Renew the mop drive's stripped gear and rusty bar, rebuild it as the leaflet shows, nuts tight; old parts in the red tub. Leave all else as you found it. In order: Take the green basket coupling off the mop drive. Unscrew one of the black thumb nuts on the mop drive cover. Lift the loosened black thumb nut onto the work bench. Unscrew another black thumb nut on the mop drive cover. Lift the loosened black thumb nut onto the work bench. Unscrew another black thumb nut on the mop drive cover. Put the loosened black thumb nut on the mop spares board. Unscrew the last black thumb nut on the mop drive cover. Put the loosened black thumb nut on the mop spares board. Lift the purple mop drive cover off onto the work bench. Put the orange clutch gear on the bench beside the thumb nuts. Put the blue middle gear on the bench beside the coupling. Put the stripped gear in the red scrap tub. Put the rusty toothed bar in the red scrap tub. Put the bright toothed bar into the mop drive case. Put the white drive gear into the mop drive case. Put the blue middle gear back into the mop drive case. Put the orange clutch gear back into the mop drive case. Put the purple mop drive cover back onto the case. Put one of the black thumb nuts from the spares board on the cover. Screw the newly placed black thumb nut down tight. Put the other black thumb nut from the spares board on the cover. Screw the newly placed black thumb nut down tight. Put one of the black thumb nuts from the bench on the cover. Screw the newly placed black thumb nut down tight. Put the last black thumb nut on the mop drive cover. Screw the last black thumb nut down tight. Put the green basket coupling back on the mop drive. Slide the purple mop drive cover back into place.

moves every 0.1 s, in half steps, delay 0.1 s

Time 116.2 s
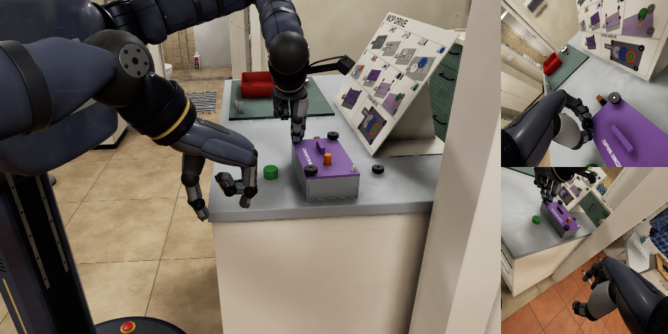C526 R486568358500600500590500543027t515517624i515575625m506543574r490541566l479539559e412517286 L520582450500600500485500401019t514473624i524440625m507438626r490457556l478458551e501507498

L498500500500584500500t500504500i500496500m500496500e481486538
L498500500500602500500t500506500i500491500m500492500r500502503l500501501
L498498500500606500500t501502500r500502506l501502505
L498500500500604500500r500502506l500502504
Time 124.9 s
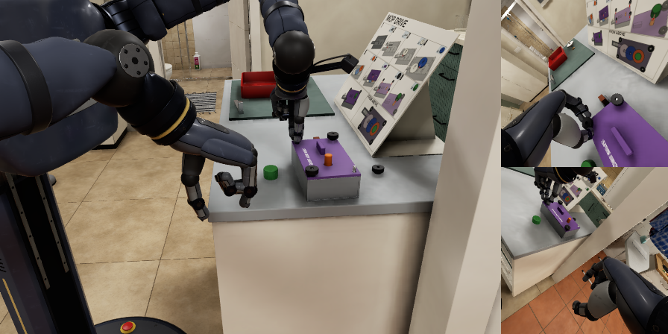C526 R486568358500600500590500543027t515517624i515575625m506543574r490541566l479539559e412518286 L519581449500600500490500401019t515471624i524437625m506437626r490457556l478458551e500497493

L498500500500606500500t500506500i500493500m500491499r500501502l500501501e481512562
L498500500500608500500t500504500i500495500m500493499r500502506l500501503e477540588
L498500500498608500500r500502504l500501503e465564607
L500500502498608500500i500499500m500499500r500503505l501502506e446568619
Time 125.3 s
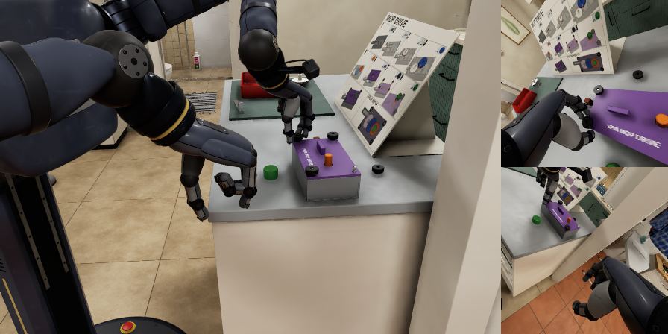C526 R486568358500600500590500543027t515517624i515575625m506543574r490541566l479539559e412517286 L519581449499600500422499438032t515476624i524431625m506429625r490459559l478459553e494505511

L498500502500608498500r500502504l500500503e429570616
L498500502500606498500l500500503
L500500502498600500500m500501500r500500502l500500502
L500500502498592500500r500500502l501501503
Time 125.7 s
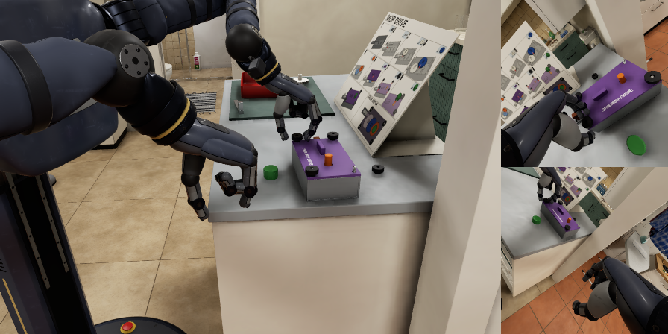C526 R486568358500600500590500543027t515517624i515575625m506543574r490541566l479539559e412517286 L519581449499600501401499514032t515477624i524430625m506429625r490461564l478460557e478517533

L500500502498584500500
L502500502498576500500r500499501
L502500502498572500500r500499501
L502500500498572502500
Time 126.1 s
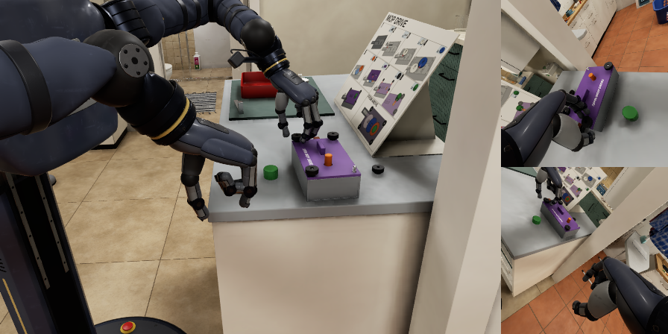C526 R486568358500600500590500543027t515517624i515575625m506543574r490541566l479539559e412517286 L519581450500600501428499570032t515477624i524430625m506430625r490460565l479461560e469522540

L502500500498572502500
L502500500498572500500
L502500500498576500500e527502484
L500500500500582500500
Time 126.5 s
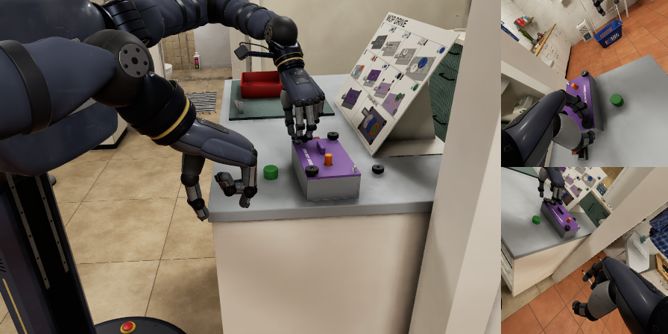C526 R486568358500600500590500543027t515517624i515575625m506543574r490541566l479539559e412517286 L519581450500600501475499597032t515477624i524430625m506430625r490460566l479461560e473522537

L500500500500588500500
L502500498500596500500
L502500498498600500500
L500500498498574500500
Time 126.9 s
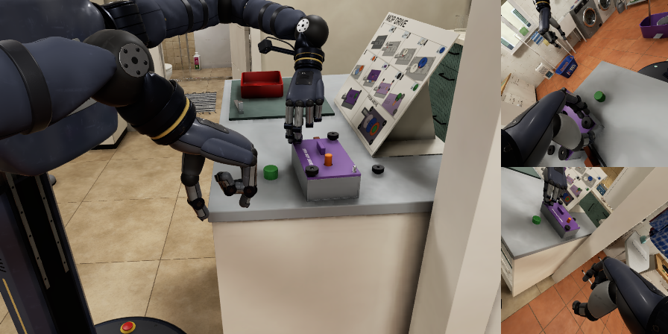C526 R486568358500600500590500543027t515517624i515575625m506543574r490541566l479539559e412517286 L519581450500600500543500590032t515477624i524430625m506430625r490460566l479461560e485521527

L500500498500540500500
L500500500502518500500
L498500502
hold
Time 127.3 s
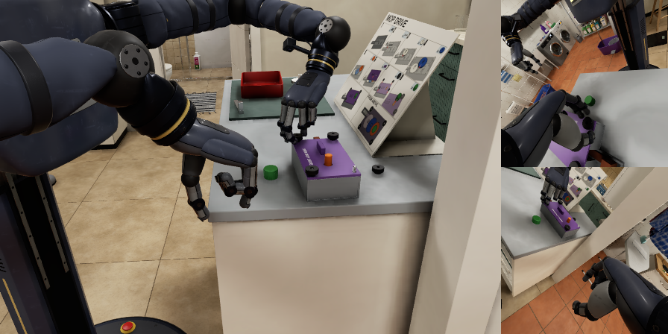C526 R486568358500600500590500543027t515517624i515575625m506543574r490541566l479539559e412517286 L519581449500600500567500574032t515477624i524430625m506430625r490460566l479461560e488521523

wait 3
L500500500
hold
hold
Lt500494500i500505500m500505500
L500500500500498500500
Li500505500m500505500
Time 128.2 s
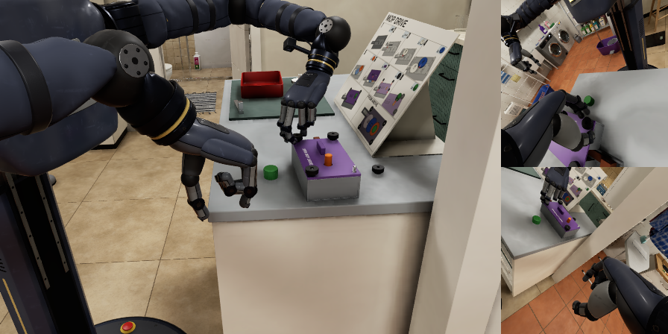C526 R486568358500600500590500543027t515517624i515575625m506543574r490541566l479539559e412517286 L519581449500600500567500574027t515474625i524432625m506432625r490460566l479461560e488521524

Lt500495500i500505500m500505500
L500500500500498500500t500496500i500505500m500505500
Lt500498500i500505500m500505500
L500500500500498500500t500496499i499502499m500501499
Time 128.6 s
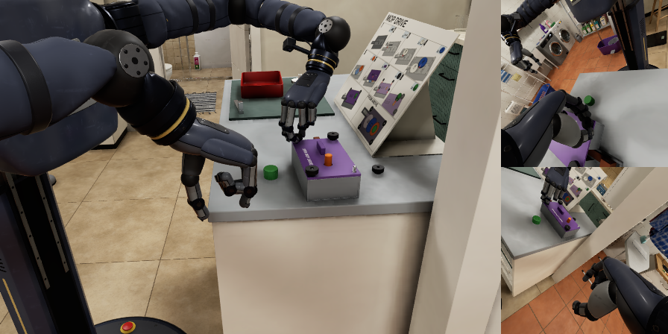C526 R486568358500600500590500543027t515517624i515575625m506543574r490541566l479539559e412517286 L519581449500600500566500575018t515470625i524437626m506437626r490460566l479461560e488521524

L500500500500490500500t501488496i499505498m500504497r500500498l500500498
L500502502500452500500t502480493i498508497m500507496r500500497
L500500502500412500500t503479493i498509497m500509497l501500497
L498498502500400498500i498510497r500500497l501499497
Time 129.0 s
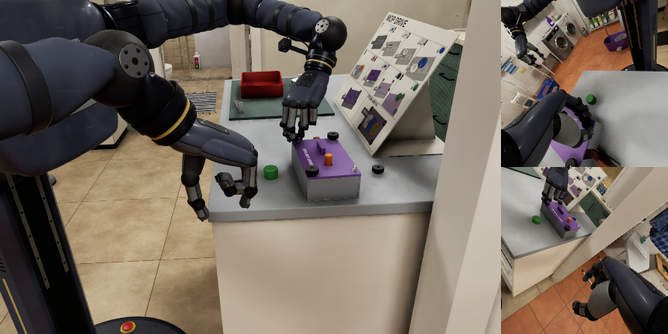C526 R486568358500600500590500543027t515517624i515575625m506543574r490541566l479539559e412517286 L520582449500600501544499590015t514468624i524438625m506438624r490460564l479461558e482522530

L498500500500404498500t503482494m499509497r500500497
L498500500498410500500r500500497l500500498
L498500500498418500500r500500497l500500498
L498500498500424500500
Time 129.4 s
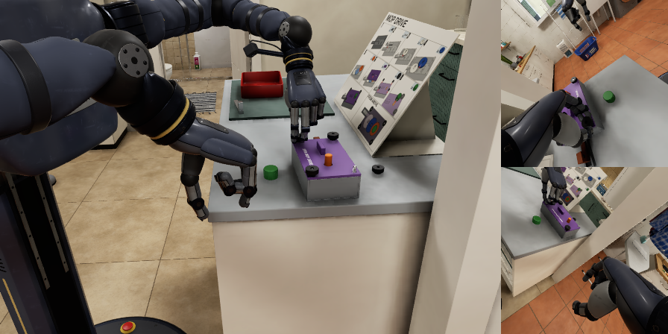C526 R486568358500600500590500543027t515517624i515575625m506543574r490541566l479539559e412517286 L519582450500600500475500597015t515467624i524438625m505438625r490460561l479460555e471524539

L498500498500426500500t502482494r500499497l500499498
L500500498500426500500e498494500
L500500500500426500500l500499498
L500500500502420500500
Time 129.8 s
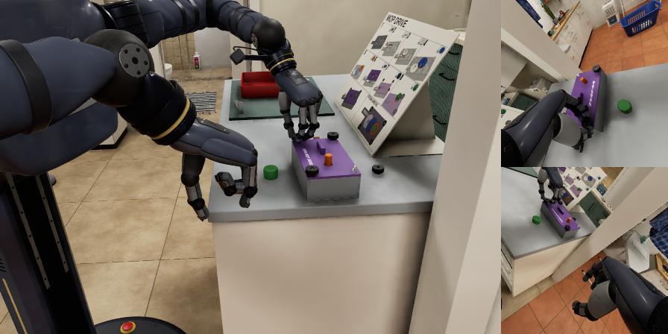C526 R486568358500600500590500543027t515517624i515575625m506543574r490541566l479539559e412517286 L519582449500600500432500573015t515468624i524438625m505438625r490459558l479459553e469524540

L500500498502412500500r499499499l500499498
L500500498500404500500
L500500498500396500500e584478427
L500500498502390502500r500498499
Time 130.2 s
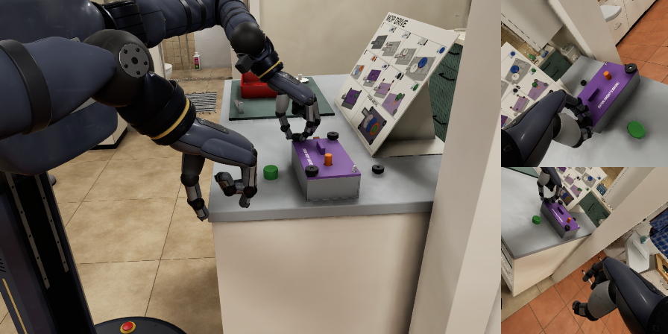C526 R486568358500600500590500543027t515517624i515575625m506543574r490541566l479539559e412517286 L519582449500600499400500506014t515467624i524438625m505438625r490459557l478458551e483521529

L502500498502388502500
L500500498502388502500e572482396
L500500498502388502500e556450397
L500500500502398502500e536436407
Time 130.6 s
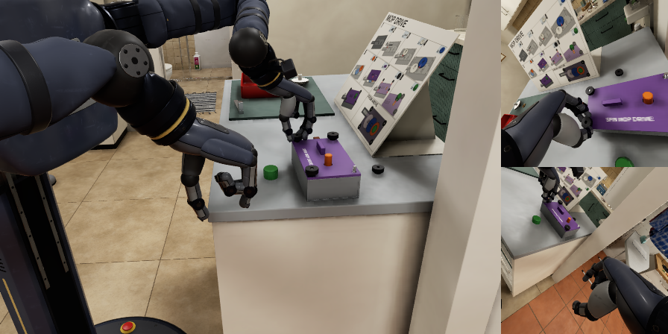C526 R486568358500600500590500543027t515517624i515575625m506543574r490541566l479539559e412517286 L519582449500600499422499438014t514468624i524438625m505438625r490457556l478458551e496518513

L500498500502432502500e517458442
L500498500502462502500e508480471
L500500502500474502500e504484480
L500500502500478502500
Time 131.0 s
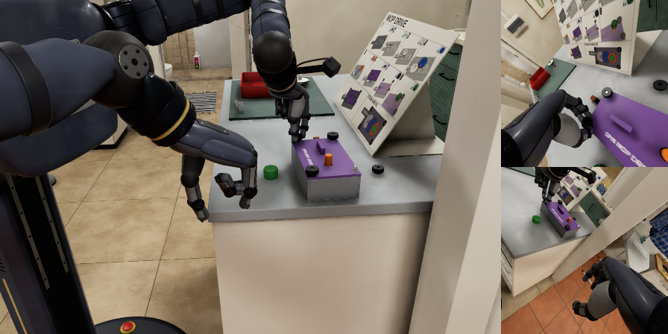C526 R486568358500600500590500543027t515517624i515575625m506543574r490541566l479539559e412517286 L519582449500600500468500405015t514468624i524438625m505439625r490457556l478458551e501508499

L500500500500478500500e503490486
L498500500500478500500
L500500500500478500500
L500500500500478502500
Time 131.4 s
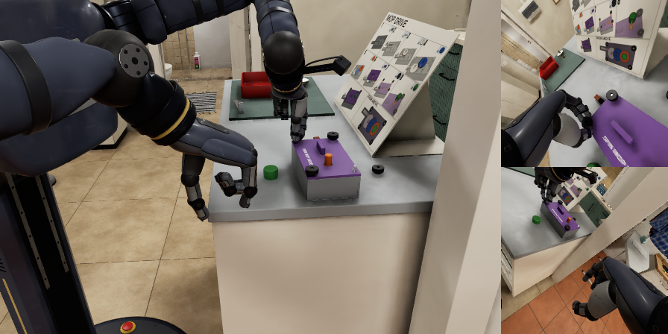C526 R486568358500600500590500543027t515517624i515575625m506543574r490541566l479539559e412517286 L519582449500600500484500401014t515468624i524438625m505439625r490457556l478458551e502507496

L498502496500480502500e500468474
L498500498500482500500e491424459
L500498500500488498500e490442471
L500498500500496500500
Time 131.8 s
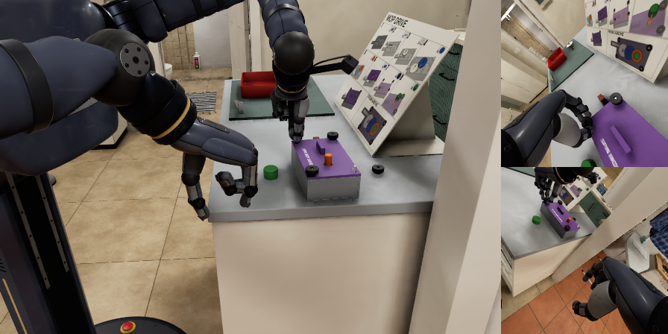C526 R486568358500600500590500543027t515517624i515575625m506543574r490541566l479539559e412517286 L519581449500600500499500400014t515468624i524438625m505439625r490457556l478458551e501497490

hold
hold
L500500502
hold
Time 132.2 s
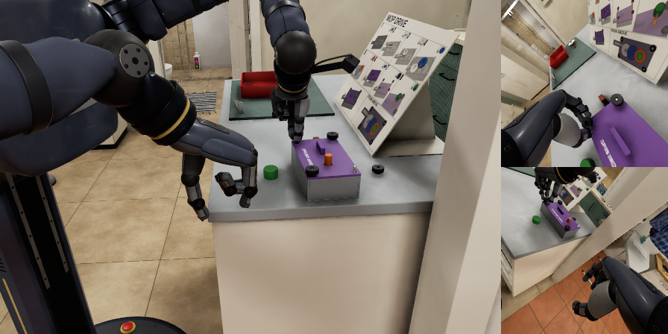C526 R486568358500600500590500543027t515517624i515575625m506543574r490541566l479539559e412517286 L519581449500600500499500400014t515468624i524438625m505439625r490457556l478458551e501497490

Lt501491497i499505498m500504498
Lt500501500i500501500m500501500
L500500500500502500500t500502500i500498500m500498500
L500500500500504500500t500502500i500497500m500497500
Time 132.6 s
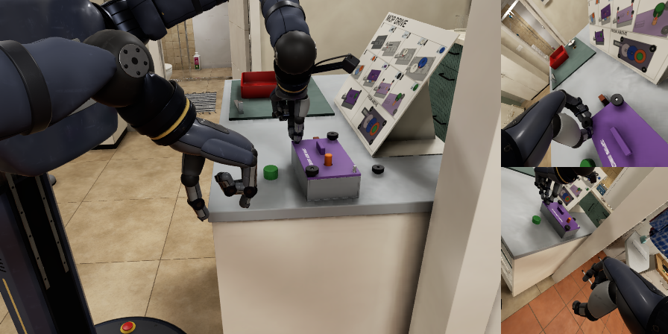C526 R486568358500600500590500543027t515517624i515575625m506543574r490541566l479539559e412517286 L519582449500600500499500400017t515470624i524437625m505438625r490457556l478458551e501497490

L500500500500530500500t500503500i500496500m500496500
L500500500500572500500t500506500i500493500m500493500r500501502l500501501
L498500500500600500500i500495500m501493500r500503503l501502505e484504551
L496498500498608500500m501496500r500501505l500501504e478528578
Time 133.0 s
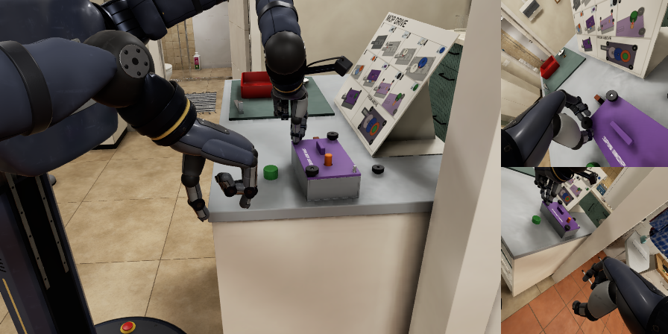C526 R486568358500600500590500543027t515517624i515575625m506543574r490541566l479539559e412517286 L519582449500600500463500407027t514474624i524432625m505432625r490458557l478459551e499497496

L498500500498608500500r500501503l501502504e470550601
L500502502500608500500r500500502l500501504e457566614
L500500502500608498500r500499504l501501504e440574617
L498498502498608498500r500500504
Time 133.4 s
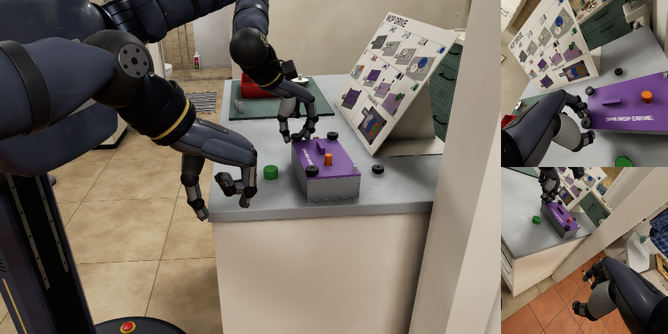C526 R486568358500600500590500543027t515517624i515575625m506543574r490541566l479539559e412517286 L519582449499600501406499465032t514476624i524430625m506430625r490459561l478461557e489510520

L498500504498602500500r500500503
L500500502498594500500l500500501
L500500500498588500500r500501501
L500500500498580500500
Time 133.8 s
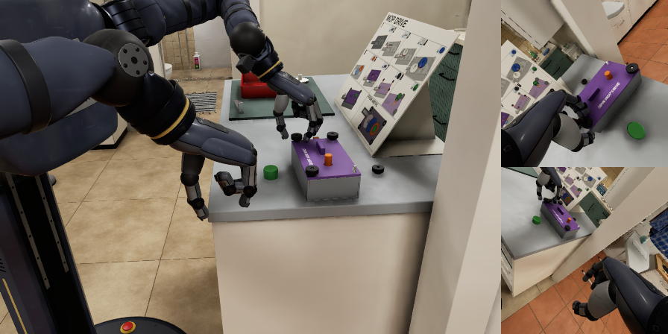C526 R486568358500600500590500543027t515517624i515575625m506543574r490541566l479539559e412517286 L519582449499600501408499539032t514476624i524430625m506430625r490459565l479461559e474519537

L502500502498574500500r500501501
L502500502498572500500r500500501
L502500502498572500500
L502500502498572500500
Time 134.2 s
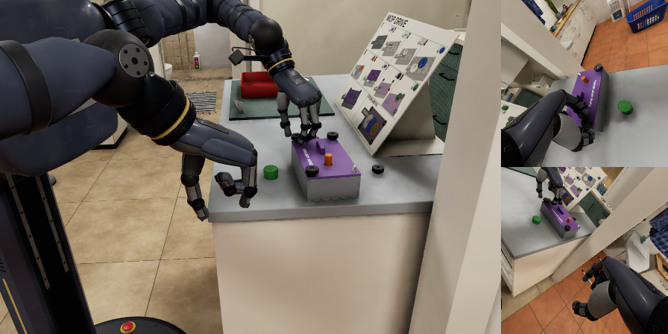C526 R486568358500600500590500543027t515517624i515575625m506543574r490541566l479539559e412517286 L519582449500600501444499583032t514476624i524430625m506430625r490460566l479461560e470521539

L504500500500574500500
L502500500500578500500e534502477
L500498498498584500500
L500500498498592502500
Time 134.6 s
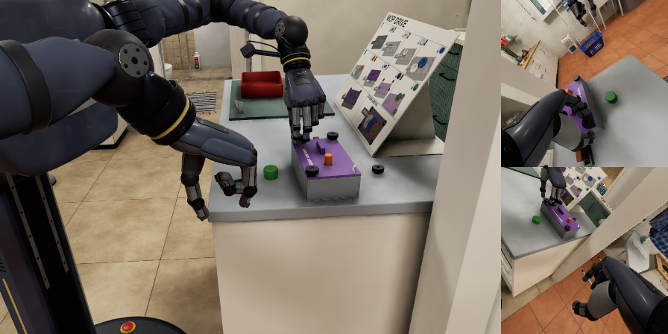C526 R486568358500600500590500543027t515517624i515575625m506543574r490541566l479539559e412518286 L519582450500600501499499600032t514476624i524430625m506430625r490460566l479461560e476521535

L502500498500602500500
L502500498500588500500
L500500498500556500500
L498500502500528500500
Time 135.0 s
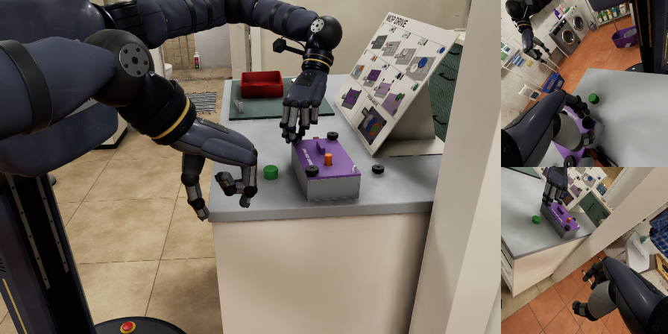C526 R486568358500600500590500543027t515517624i515575625m506543574r490541566l479539559e412518286 L520581449500600500560500580032t514476624i524430625m506430625r490460566l479461560e487521524

hold
L500500502502502500500
hold
L500500498500500500500
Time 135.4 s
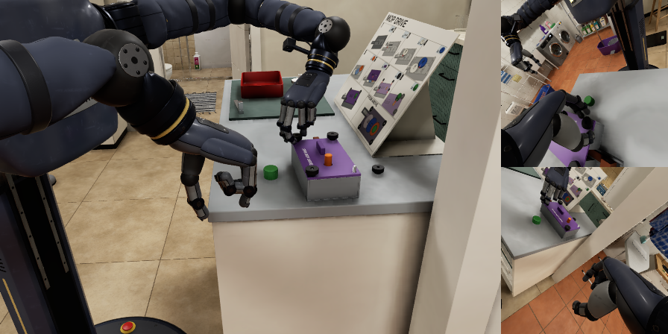C526 R486568358500600500590500543027t515517624i515575625m506543574r490541566l479539559e412518286 L519582449500600500567500574032t514476624i524430625m506430625r490460566l479461560e488521523

Lt501495500i499505500m500505500
hold
L500498502500498500500i500505500m500505500
Lt500496500i500505500m500505500
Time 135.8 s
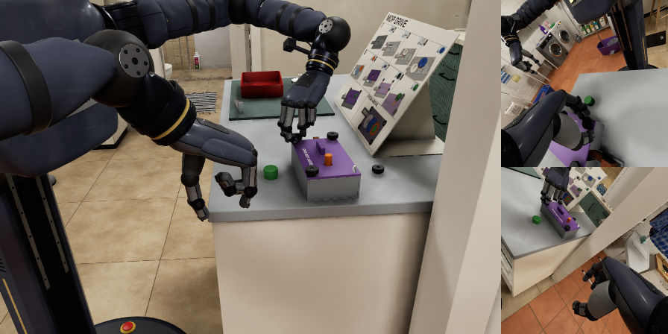C526 R486568358500600500590500543027t515517624i515575625m506543574r490541566l479539559e412518286 L519582449500600500567500574025t515473624i524434625m506433625r490460566l479461560e488521523

Lt500497500i500505500m500505500
L500500500500498500500t500497500i500501500m500505500
L500500500t500499500i500502500m500501500
L500500500500498500500t501492498i499505498m500503498r500500499l500500499
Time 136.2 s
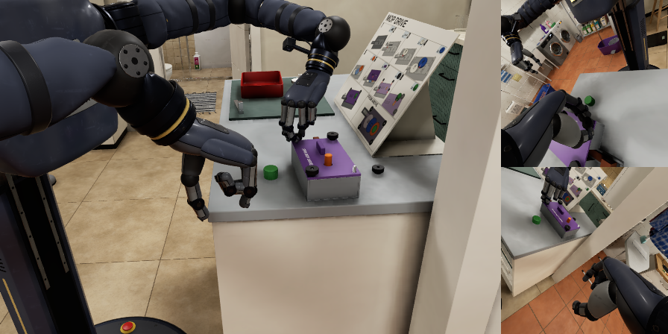C526 R486568358500600500590500543027t515517624i515575625m506543574r490541566l479539559e412518286 L519581449500600500566500575018t515470624i524437626m506438626r490460566l479461560e488521524

L500502500500474500500t501485495i499509497m500506496r500500497l501500497
L500502502502428500500t501486495i499508497m500506497
L498500502500402500500t501486496r500500497
L498498502498402498500t502486496i498508498m499506498r500500497l501499497
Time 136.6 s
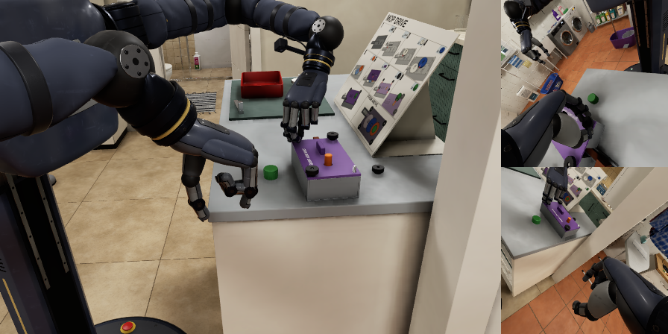C526 R486568358500600500590500543027t515517624i515575625m506543574r490541566l479539559e412518286 L519582449500600501544499590016t515468624i524438625m506439624r490460564l479461557e483522529

L498498500500408498500t503485496i498509498m499508498e445500541
L500500498500414500500t504483495i498510497m499509497r500500497
L500500498498422500500t504482494i498511496r500500497l500500498
L498500500500426500500l500500498
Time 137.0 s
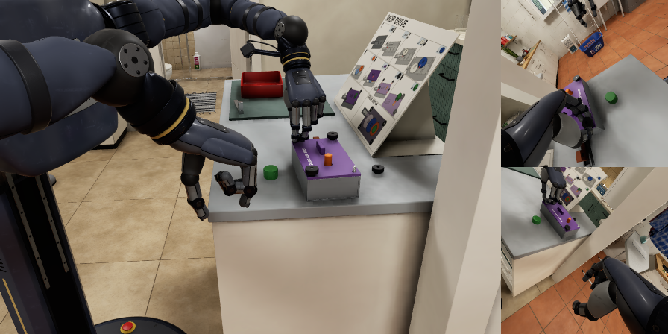C526 R486568358500600500590500543027t515517624i515575625m506543574r490541566l479539559e412517286 L519581449500600501468499595015t514469624i524438625m505440625r490460560l479460554e470523539

L498500500500426500500i498510497r500499497l500500498
L498500498500424500500
L498500498500422500500
L500500498500416500500r499499499l500499499
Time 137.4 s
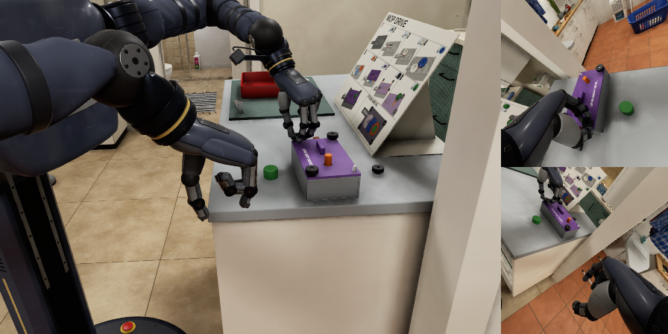C526 R486568358500600500590500543027t515517624i515575625m506543574r490541566l479539559e412517286 L519581449500600500427500568015t514469624i524438625m505440625r491459557l479460552e470524540

L500500498502410500500
L500500498502400500500
L500500498502392500500t504481494r500498499l500499499e591476414
L502500498502388502500
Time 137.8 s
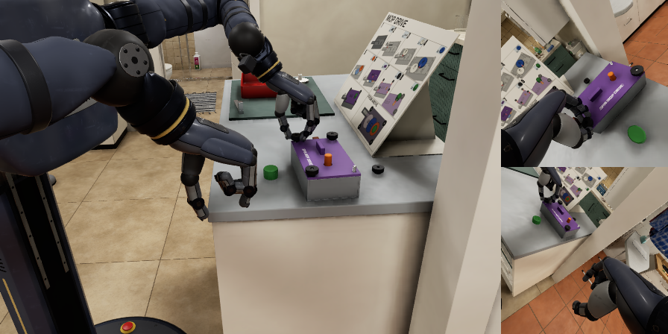C526 R486568358500600500590500543027t515517624i515575625m506543574r490541566l479539559e412517286 L519581449500600499400500506015t514469624i524438626m505440625r490458557l479459551e481521531

L502500498502388502500e579486393
L500500498502388502500e564478396
L500500498504388502500e548448402
L500500498504414502500e528440425
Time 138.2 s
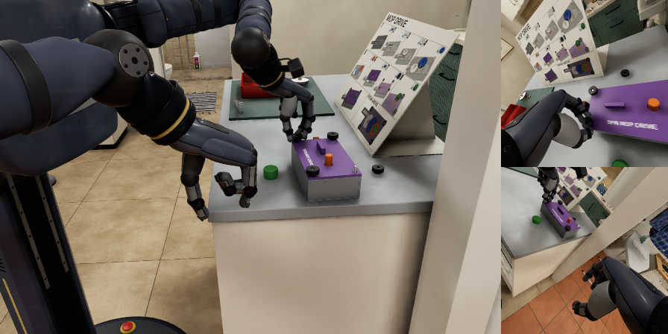C526 R486568358500600500590500543027t515517624i515575625m506543574r490541566l479539559e412517286 L519581449500600498437499423015t514469624i524438626m505440625r490457556l478458551e500513505

L500498500502448502500e512462453
L500500500502468502500e506476473
L500500502500474502500t504482494m501507497e504482476
L500498500500476502500t504486496i499508497m501504498
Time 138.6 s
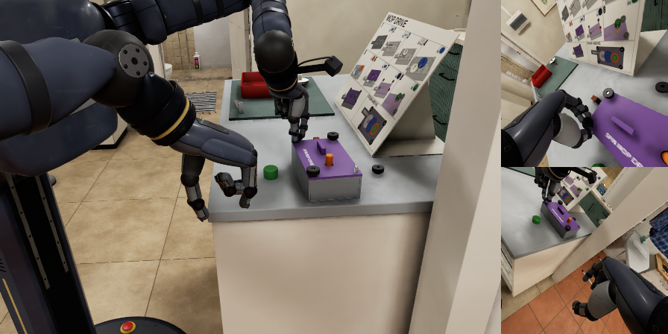C526 R486568358500600500590500543027t515517624i515575625m506543574r490541566l479539559e412517286 L519581449501600500471500404015t514469624i524438626m505440625r490457556l478458551e501507498

L500500500500476502500
L500500500500476500500t503487496
L500500498500476500500
L498502498500476502500e495448466
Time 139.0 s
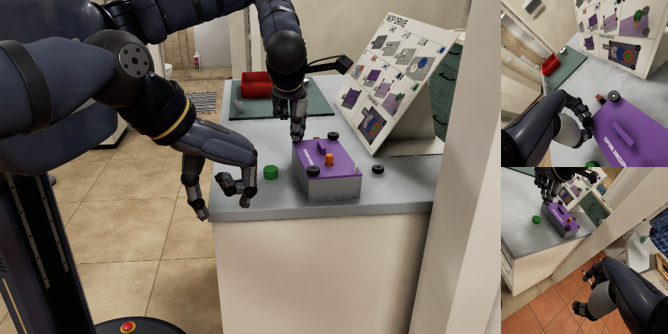C526 R486568358500600500590500543027t515517624i515575625m506543574r490541566l479539559e412517286 L519581449500600500489500401016t515469624i524438625m506439625r490457556l478458551e502508496

L500500502500482500500e489424461
hold
hold
hold
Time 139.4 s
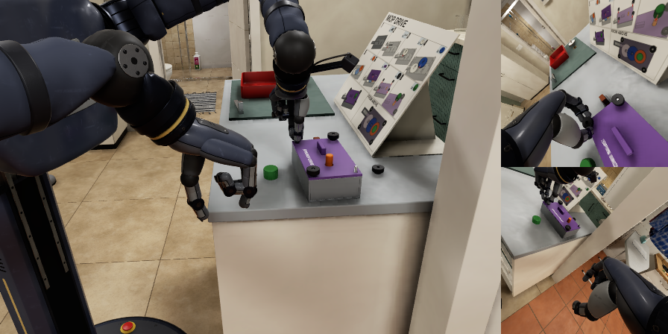C526 R486568358500600500590500543027t515517624i515575625m506543574r490541566l479539559e412517286 L519581449500600500500500400016t515469624i524438625m507439625r490457556l478458551e501498491

hold
hold
Lt502491498i499505499m500503499
Lt500498500i500501500m500501500
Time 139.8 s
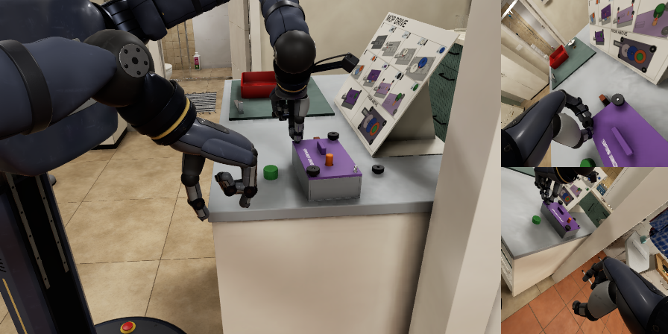C526 R486568358500600500590500543027t515517624i515575625m506543574r490541566l479539559e412517286 L519581449500600500500500400016t515469624i524438625m507439625r490457556l478458551e501498491

L500500500500504500500t500501500i500499500m500499500
L500500500500514500500t500502500i500498500m500497500
L500500500500550500500t500503500i500496500m500496500
L500500500500588500500t500505500i500495500m500493500r500501501l500500501
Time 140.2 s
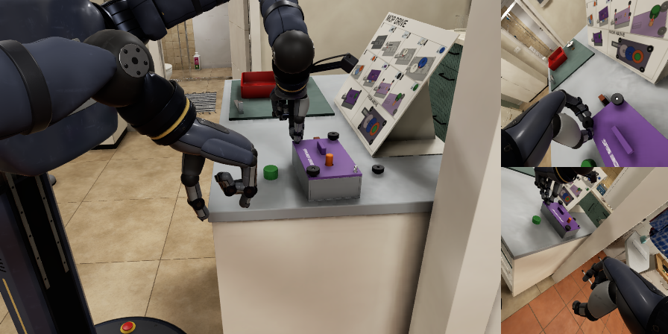C526 R486568358500600500590500543027t515517624i515575625m506543574r490541566l479539559e412517286 L519581449500600500495500400019t515471624i524436626m507438625r490457556l478458551e501498491

L498500500500606500500t500505500i500495500m500494500r500502504l500501503e481512562
L498498500500608500500r500501503l501503504e475534586
L498500500500608500500i499498500r500502506l500501504e465556607
L500500502500608500500m500499500r500500504l500501502e449568615
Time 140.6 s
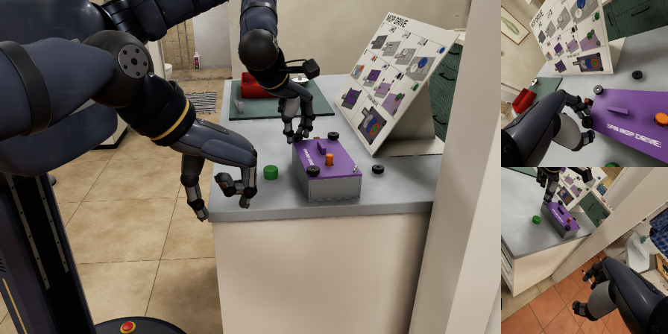C526 R486568358500600500590500543027t515517624i515575625m506543574r490541566l479539559e412517286 L519581449499600500422500438031t515476624i524430626m507430625r490458559l478460554e494504510

L500500502498608500500r500500504l500500502
L500500502498606498500r500500502
L498500502498598498500r500500502l501500502
L500498502498590500500r500500502
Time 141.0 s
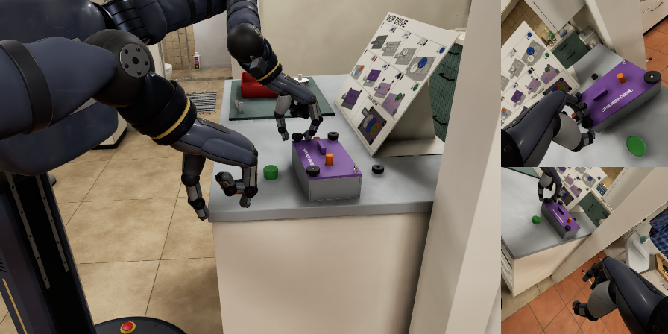C526 R486568358500600500590500543027t515517624i515575625m506543574r490541566l479539559e412517286 L519581449500600501401499514032t515476624i523430626m507430625r490459564l478461556e479515532

L502500502498584500500r500500502l500500502
L502502500498578500500l500500502
L502500500498574500500r500501501
L502498502498572500500
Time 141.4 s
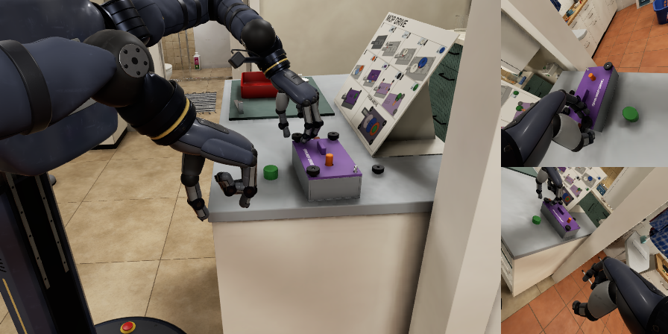C526 R486568358500600500590500543027t515517624i515575625m506543574r490541566l479539559e412517286 L519582449500600501429499570032t515476624i523430626m507430625r490459566l478461559e470521539

L502498502498570500500
L502500500500572500500e517506491
L504500500500576500500
L502500500498582502500e540506473
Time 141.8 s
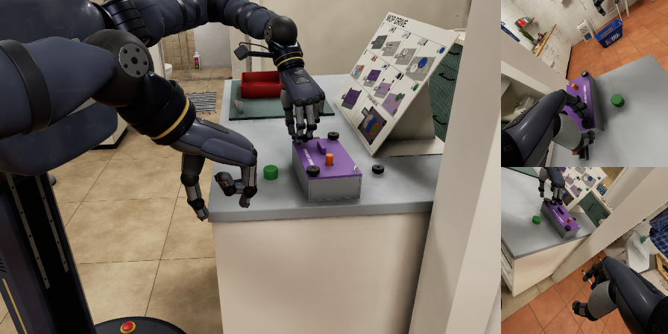C526 R486568358500600500590500543027t515517624i515575625m506543574r490541566l479539559e412517286 L519581449500600501469499595032t515476624i523430626m507430625r490460566l479461559e471521538

L502500498498588500500
L500502498500596500500
L502498500500598500500
L502498498500574500500
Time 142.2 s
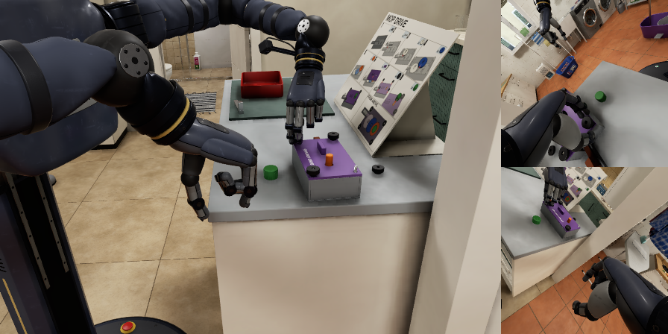C526 R486568358500600500590500543027t515517624i515575625m506543574r490541566l479539559e412517286 L520581449500600500543500590032t515476624i523430626m507430625r490460566l479461559e485522527

L500500498500542500500
L498500502500518500500
hold
hold
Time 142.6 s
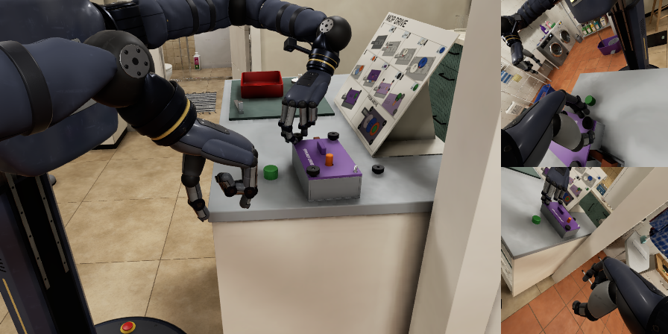C526 R486568358500600500590500543027t515517624i515575625m506543574r490541566l479539559e412517286 L520581449500600499567501574032t515476624i523430626m507430625r490460566l479461559e488522523

hold
Lt500496500i500505500m500504500
L500502500502498500500t500495500
Li500506500m500504500
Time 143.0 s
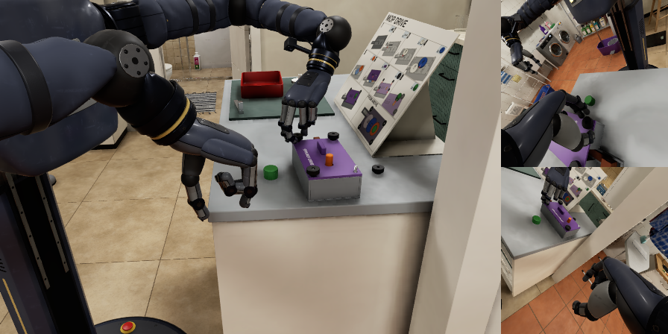C526 R486568358500600500590500543027t515517624i515575625m506543574r490541566l479539559e412517286 L520581449500600500567500575028t515475624i523432626m507432625r490460566l479461559e488522523

L500500500500498500500t500496500i500506500m500505500
Lt500496500i500506500
Lt500496500i500501499m500505500
L500500500500498500500t500501500i500500499m500505500
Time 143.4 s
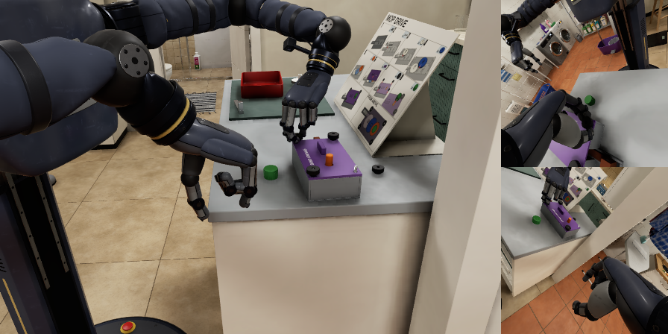C526 R486568358500600500590500543027t515517624i515575625m506543574r490541566l479539559e412517286 L520581449500600500566500575019t515471624i524437626m507436625r490460566l479461559e488522523

L500500500500490500500t500496499i500505499m500501500e495496506
L500500502500452500500t501489497i499509498m499504498r500500498l500500499e469494533
L500500502500412500500t501484495i499510498m499505497r500500497l501500497
L498500502500400498500m499506497
